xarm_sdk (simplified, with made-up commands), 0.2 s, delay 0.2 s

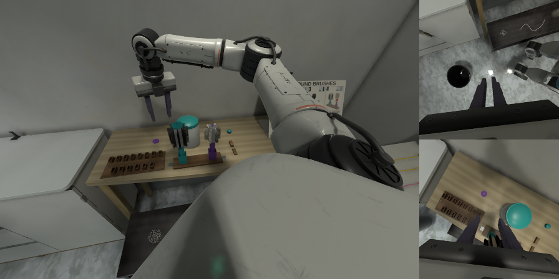R 565 -392 218, 21 -10 -97, -45 -89 0, 54. L 441 268 268, 6 -8 -100, -81 -59 0, 15. Base. Head -57 40. Camera 117 -71 523, 42 -64 -65, -84 -55 0
right.set_servo_cartesian([565.5, -391.5, 217.6, -179.8, -13.6, -26.7])
right.set_gripper_position(357)
left.set_servo_cartesian([441.3, 268.3, 267.7, -179.8, -5.7, -54.1])
left.set_gripper_position(103)
base.move(0.0, 0.0, 0.0)
head.move(-56.6, 40.2)

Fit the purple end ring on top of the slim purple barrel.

right.set_servo_cartesian([652.1, -403.0, 145.5, -180.0, -17.9, -17.5])
left.set_servo_cartesian([441.1, 268.2, 267.9, -179.8, -5.7, -54.1])
